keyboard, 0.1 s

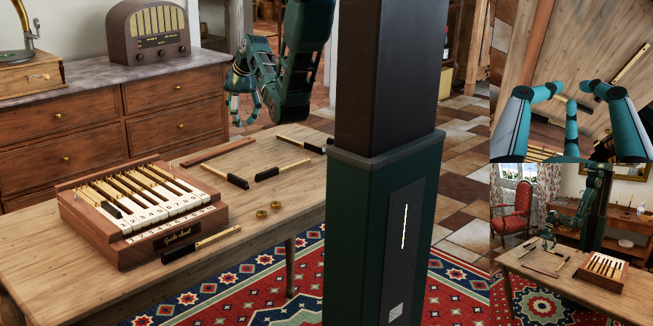R -28 537 1556, 0 100 0, 63 0 -77, 30, tips 0 -23 152, 20 12 153, -20 12 152. Base. Camera 680, -1 40 92, 100 3 0

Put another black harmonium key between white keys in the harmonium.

B -26 0 0.0
